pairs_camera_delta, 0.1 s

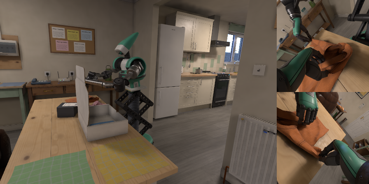R -566 14 1628, -3 98 21, -61 15 -78, 0, tips 16 41 125, 22 53 126, 7 52 126, -13 47 122, -28 49 109. L -491 70 1439, -3 98 20, 22 20 -95, 34, tips 15 -22 124, 21 -71 125, 4 -72 125, -13 -71 122, -28 -74 109. Base. Camera 1205, 3 -98 -21

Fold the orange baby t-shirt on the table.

R: position x=+0 y=+0 z=+0 thumb thumb_x=+4 thumb_y=+40 thumb_z=-23 index index_x=-4 index_y=-24 index_z=-11 middle middle_x=-2 middle_y=-12 middle_z=-7 ring ring_x=+0 ring_y=+0 ring_z=+0 little little_x=+0 little_y=+0 little_z=+0 | L: position x=+0 y=-1 z=-1 rotation rx=+0.1 ry=+0.0 rz=+0.0 grip=-7 thumb thumb_x=+0 thumb_y=-4 thumb_z=+0 index index_x=+0 index_y=+4 index_z=+0 middle middle_x=+0 middle_y=+5 middle_z=+0 ring ring_x=+0 ring_y=+5 ring_z=+0 little little_x=+0 little_y=+5 little_z=+0 | base forward=+0 left=+0 turn_left=+0.0
